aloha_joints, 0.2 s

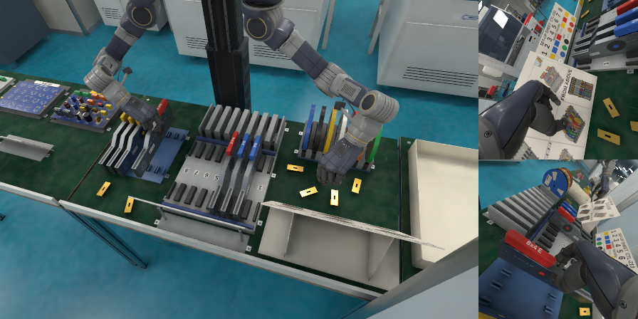R joints 69 47 -83 113 81 -88 -51, 348 -140 964, 0 0 -100, 1 100 0, 13, tips 15 32 124, 24 60 125, 6 60 125, -10 42 56, -22 42 51. L joints 82 56 -50 77 76 -91 -69, 439 502 1003, 12 12 -99, -71 70 0, 17, tips 15 -24 124, 15 -69 125, 6 -43 74, -10 -40 66, -22 -39 60. Torso joints 641. Base. Camera 927 424 1716, -55 -23 -80, -29 95 -7
[1.438, 0.971, -0.874, 1.341, 1.321, -1.591, -1.209, 0.18, 0.015, -0.024, 0.124, 0.015, -0.069, 0.125, 0.006, -0.043, 0.074, -0.010, -0.040, 0.066, -0.022, -0.039, 0.060, 1.207, 0.828, -1.450, 1.975, 1.413, -1.529, -0.884, 0.13, 0.015, 0.032, 0.124, 0.024, 0.060, 0.125, 0.006, 0.060, 0.125, -0.010, 0.042, 0.056, -0.022, 0.042, 0.051, 0.641, 0.000, 0.000, 0.000]

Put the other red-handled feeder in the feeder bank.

[1.440, 0.971, -0.873, 1.342, 1.322, -1.593, -1.209, 0.19, 0.015, -0.024, 0.124, 0.015, -0.069, 0.125, 0.006, -0.043, 0.073, -0.010, -0.040, 0.066, -0.021, -0.040, 0.059, 0.998, 0.831, -1.421, 1.943, 1.342, -1.451, -0.747, 0.00, 0.017, 0.055, 0.115, 0.022, 0.048, 0.121, 0.006, 0.051, 0.120, -0.011, 0.042, 0.057, -0.021, 0.042, 0.051, 0.641, 0.000, 0.000, 0.000]
